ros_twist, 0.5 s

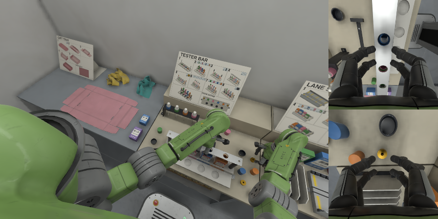R 553 -370 51, 0 0 -100, 100 -1 0, 32, tips 18 -24 147, 18 24 147, -18 24 146, -18 -24 147. L 445 -41 153, 0 0 -100, -100 1 0, 33, tips 19 25 146, 18 -24 146, -18 -24 146, -18 25 146. Base. Camera 103 28 850, 55 24 -80, 40 -92 0

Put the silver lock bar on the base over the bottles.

right_twist: {linear: {x: 0.000, y: 0.000, z: 0.000}, angular: {x: 0.00, y: 0.00, z: 0.00}}
right_gripper: {position: 0.032}
right_thumb: {thumb_x: 0.000, thumb_y: 0.000, thumb_z: 0.000}
right_index: {index_x: 0.000, index_y: 0.000, index_z: 0.000}
right_middle: {middle_x: 0.000, middle_y: 0.000, middle_z: 0.000}
right_ring: {ring_x: 0.000, ring_y: 0.000, ring_z: 0.000}
left_twist: {linear: {x: 0.000, y: 0.000, z: -0.020}, angular: {x: -0.01, y: 0.00, z: 0.00}}
left_gripper: {position: 0.019}
left_thumb: {thumb_x: 0.000, thumb_y: 0.000, thumb_z: 0.000}
left_index: {index_x: 0.000, index_y: 0.000, index_z: 0.000}
left_middle: {middle_x: 0.000, middle_y: 0.000, middle_z: 0.000}
left_ring: {ring_x: 0.000, ring_y: 0.000, ring_z: 0.000}
cmd_vel: {linear: {x: 0.000, y: 0.000}, angular: {z: 0.000}}
